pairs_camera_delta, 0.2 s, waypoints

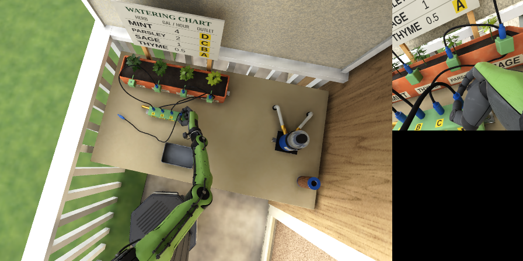R -87 -88 1204, -73 -29 62, 46 -88 13, 3, tips 18 34 106, 19 58 108, 7 45 62, -10 43 55. Base. Camera 1234, -1 -16 -99

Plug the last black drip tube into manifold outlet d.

position x=-1 y=+2 z=+6 rotation rx=-0.1 ry=+0.1 rz=+0.4 grip=-2 thumb thumb_x=+0 thumb_y=+9 thumb_z=-4 index index_x=+1 index_y=-10 index_z=-6 middle middle_x=+0 middle_y=+0 middle_z=+1 ring ring_x=+0 ring_y=-1 ring_z=+1 | base forward=+0 left=+0 turn_left=+0.0
